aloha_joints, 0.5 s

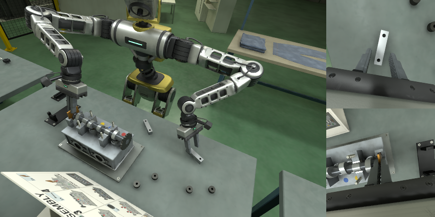R joints 107 26 -106 103 -93 75 78, 476 -69 175, 29 0 -96, -1 -100 0, 4. L joints 109 89 -135 131 -129 82 118, 309 419 49, 15 38 -91, 92 -38 -1, 41. Torso joints 413. Base. Camera 788 447 681, -68 -27 -68, -44 89 9
[1.903, 1.549, -2.350, 2.293, -2.258, 1.424, 2.063, 0.38, 1.871, 0.452, -1.843, 1.790, -1.628, 1.309, 1.357, 0.03, 0.413, 0.000, 0.000, 0.000]

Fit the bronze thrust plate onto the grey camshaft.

[1.903, 1.549, -2.350, 2.294, -2.259, 1.424, 2.063, 0.38, 1.878, 0.452, -1.837, 1.794, -1.620, 1.316, 1.354, 0.16, 0.413, 0.000, 0.000, 0.000]
